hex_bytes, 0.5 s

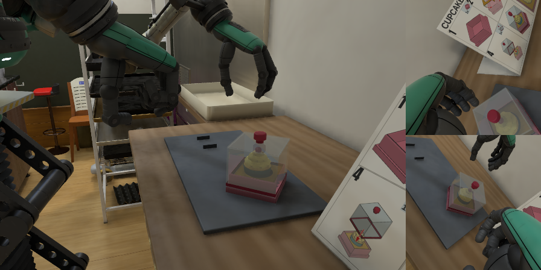R -79 125 390, 2 100 2, 77 -3 64, 20, tips 17 22 107, 17 72 107, 7 43 74, -10 40 66, -21 39 59. L 82 122 594, 4 100 -2, -89 5 45, 46, tips 15 -16 124, 21 -77 126, 4 -78 125, -12 -77 122, -27 -80 109. Base. Camera 341, 0 34 94, 100 1 0

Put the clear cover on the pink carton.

done
